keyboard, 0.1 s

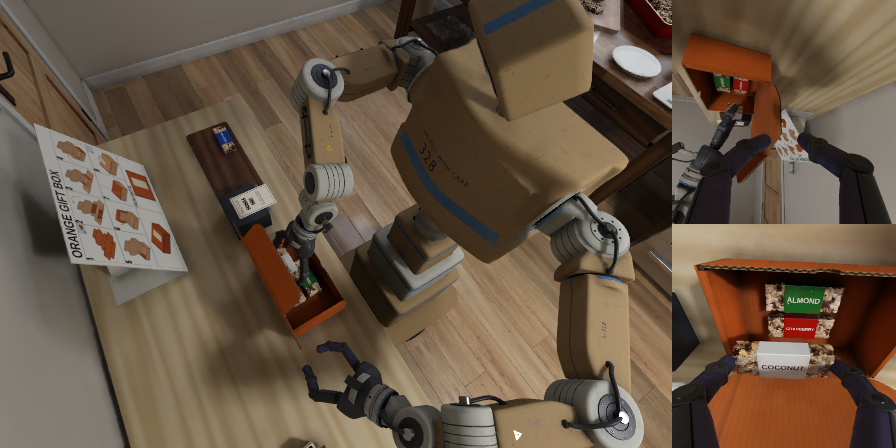R -77 809 309, -32 93 -19, 53 0 -85, 101, tips 0 -60 147, 0 57 147. L 2 712 72, -67 58 47, -57 1 -82, 28, tips 0 23 146, 0 -22 147. Base. Camera 1781, 5 88 47, 100 -6 0

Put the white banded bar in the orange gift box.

R> d1 f20 s6 x15
